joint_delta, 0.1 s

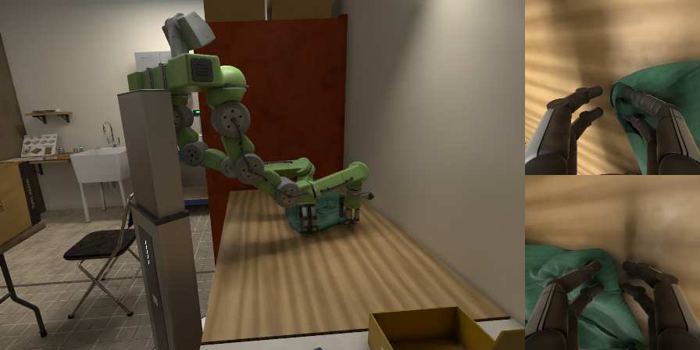R joints 24 16 23 65 160 121 -113, 583 -327 31, 23 29 -93, -58 -72 -37, 28, tips 19 -22 147, 18 22 146, -18 22 147, -18 -22 146. L joints -47 23 34 35 57 -109 -46, 390 -266 29, -24 -29 -93, 58 72 -38, 28, tips 18 23 147, 18 -22 146, -18 -22 147, -18 22 146. Torso joints 709. Base. Camera -421 -941 533, 63 74 -25, 75 -66 -5

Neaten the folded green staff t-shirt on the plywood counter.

R501498502502498503498507t500497500i500504500m500504500r500496500 L502499502500502497500508t500504500i500496500m500496500r500504500 B500500500
